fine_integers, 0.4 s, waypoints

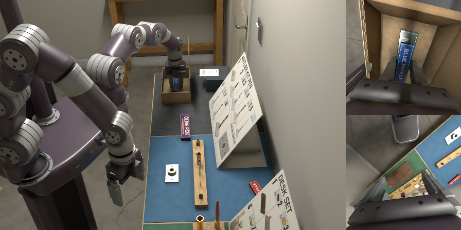R 336 -93 300, 0 0 -100, 0 100 0, 94. L 6 714 35, 0 0 -100, 87 49 0, 39. Base. Camera 852 -635 1153, -42 65 -63, 86 51 -6
33633,-9345,29970,4,-31404,25,9400,589,71364,3501,-15791,-27131,-32,3856,0,0,0

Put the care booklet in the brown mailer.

33638,-9363,29969,2,-31410,23,9400,-501,71422,11916,-15790,-27128,-45,3864,-3,4,0
